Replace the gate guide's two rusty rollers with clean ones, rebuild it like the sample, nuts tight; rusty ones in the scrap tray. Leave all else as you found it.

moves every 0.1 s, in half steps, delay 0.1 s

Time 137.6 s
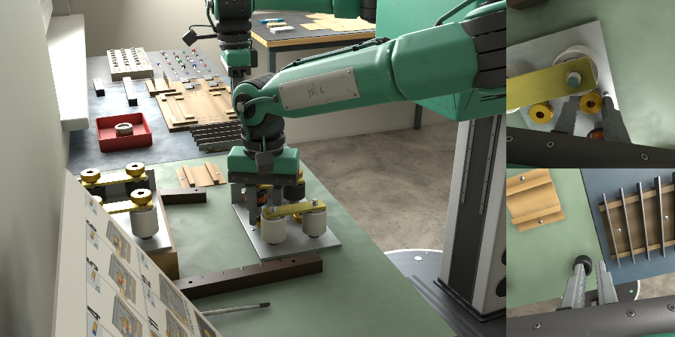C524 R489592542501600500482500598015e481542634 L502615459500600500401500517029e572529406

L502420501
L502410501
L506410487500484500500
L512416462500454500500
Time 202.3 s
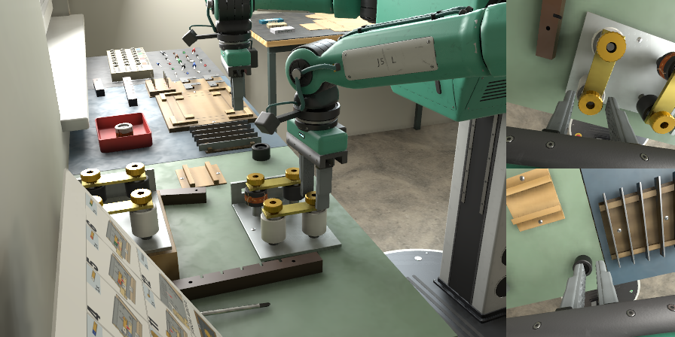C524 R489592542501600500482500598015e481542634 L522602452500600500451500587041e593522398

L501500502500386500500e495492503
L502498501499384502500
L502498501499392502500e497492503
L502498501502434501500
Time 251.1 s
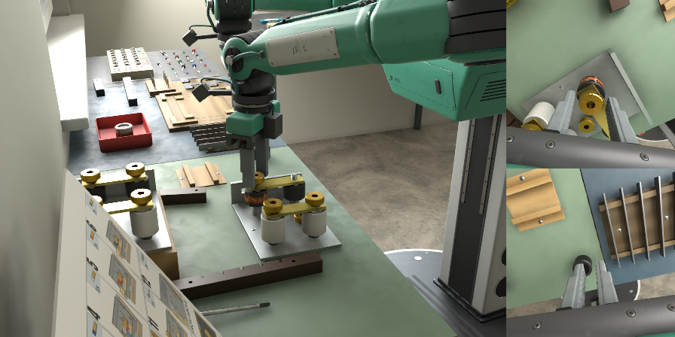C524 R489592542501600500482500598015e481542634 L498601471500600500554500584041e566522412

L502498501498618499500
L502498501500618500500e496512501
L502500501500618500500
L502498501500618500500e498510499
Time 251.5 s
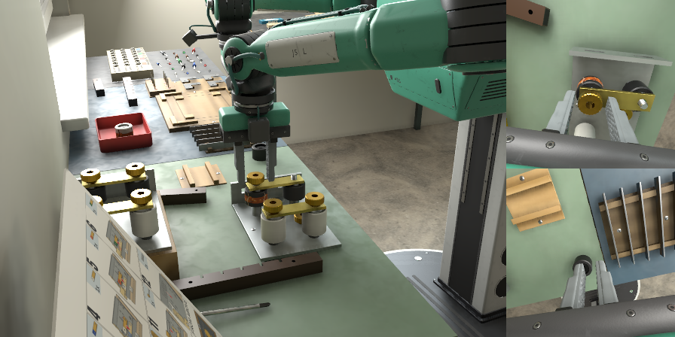C524 R489592542501600500482500598015e481542634 L498601471500600500600500509041e566525411

L502498501500618500500
L500498500500618500500e498508499
L502498501500618500500
L502498501499618502500
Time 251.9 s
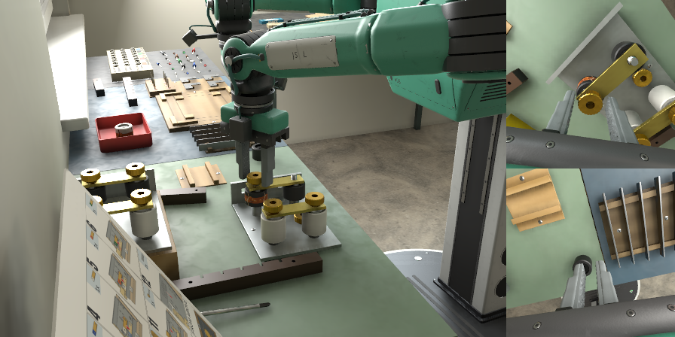C524 R489592542501600500482500598015e481542634 L498601471500600500569500428041e566527411

L502500501499620502500e498512499
L502498501498610499500
L502496501498568499500
L502498501
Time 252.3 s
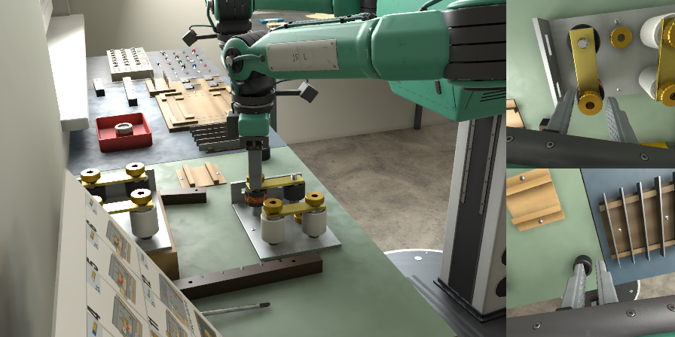C524 R489592542501600500482500598015e481542634 L498601471500600500489500401041e566529410

hold
L502500501500500500500
hold
hold
L502498501502450501481e497494503
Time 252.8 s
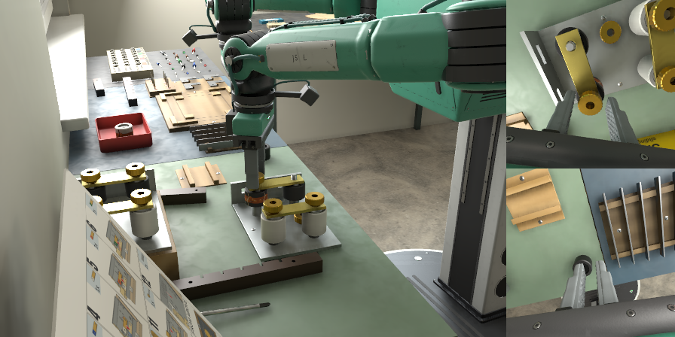C524 R489592542501600500482500598015e481542634 L498601471500600500479499402041e566529410

L502498501502400501500
L502496501500384500500
L502498501500382500500e496490505
L502498501500380500500
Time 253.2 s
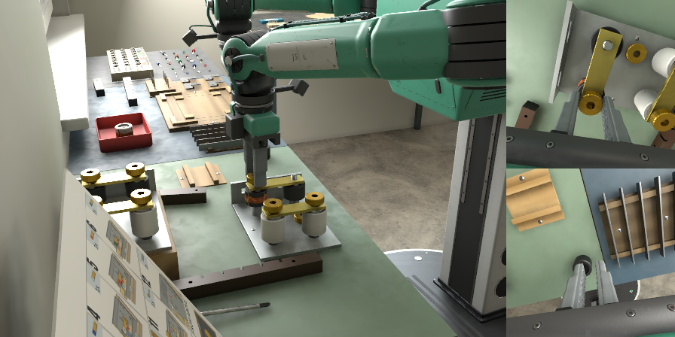C524 R489592542501600500482500598015e481542634 L498601471500600500547500412029e566529410

L502498501500382500500
L502498499500382500490e496488505
L502498499500380500500
L502498499500380500500
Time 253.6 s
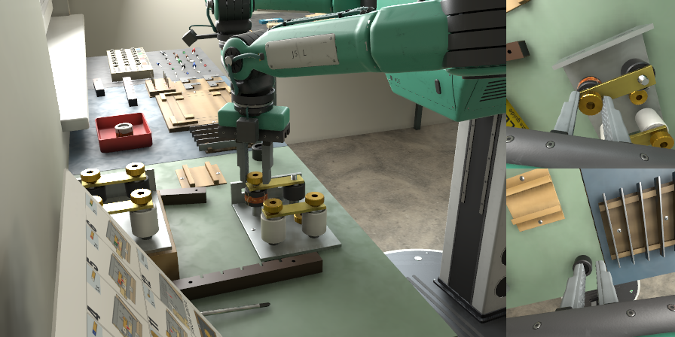C524 R489592542501600500482500598015e481542634 L498601471500600500598500482029e566526411

L502498499500382500500e496490505
L502498499500382500500
L502498499500382500500e499488504
L502498499500382500500
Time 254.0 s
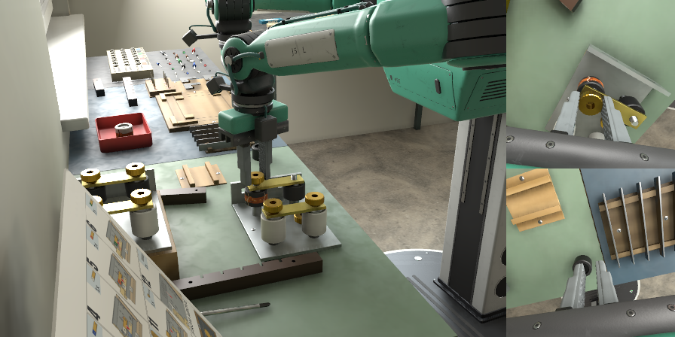C524 R489592542501600500482500598015e481542634 L498601471500600500575500566029e566523411

L502498499500382500500e498484506
L502498499500380500500
L502498499500380500500
L502498499499382502500e498486506
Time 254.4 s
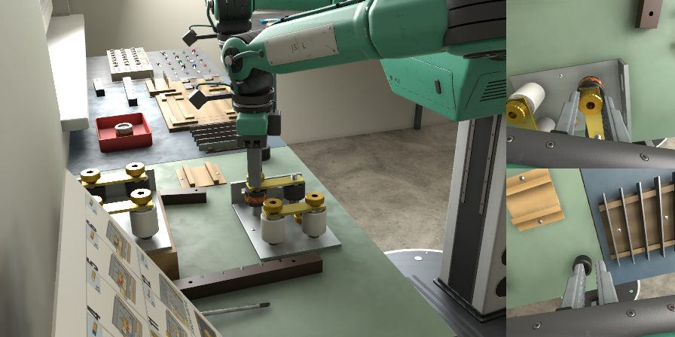C524 R489592542501600500482500598015e481542634 L498601471500600500495500600029e565520413

L502498499499382502500
L502498499500382500500e495484509
L502498499500382500500
L502498499500382500500e498482508
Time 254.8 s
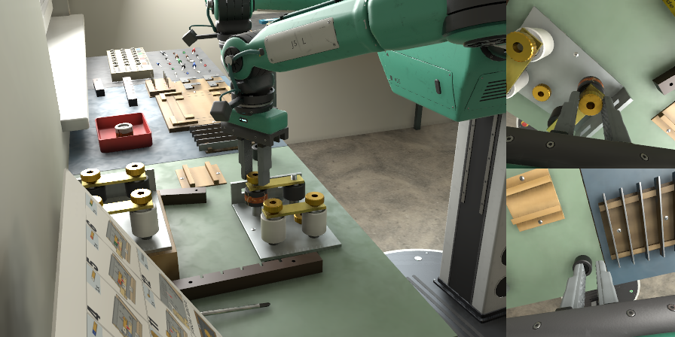C524 R489592542501600500482500598015e481542634 L498601471500600500419500559029e565517414

L502498499500382500500
L502498501499380502500e497480510
L502498501499390502500
L502498501499430502500
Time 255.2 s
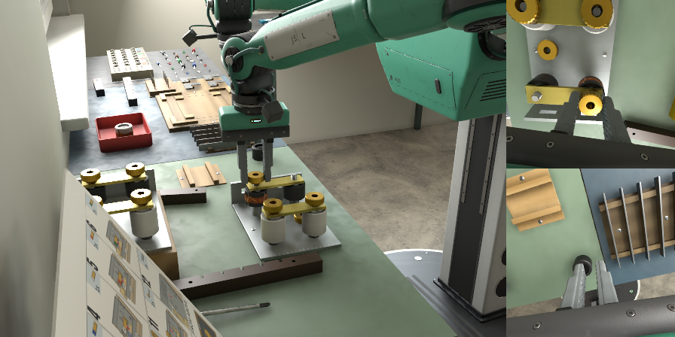C524 R489592542501600500482500598015e481542634 L498601471500600500403500474029e565513416

hold
hold
hold
L502498499499550502511e501504498
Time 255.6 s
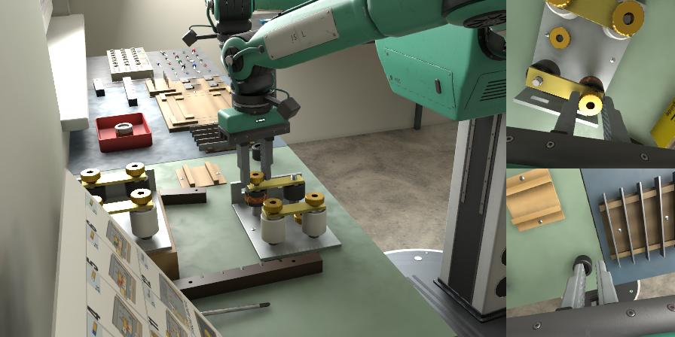C524 R489592542501600500482500598015e481542634 L498601471500600500411500455029e565512416

L502498499500600500500
L502498501500616500500
L500498500500618500500e498520493
L502498501499618502500
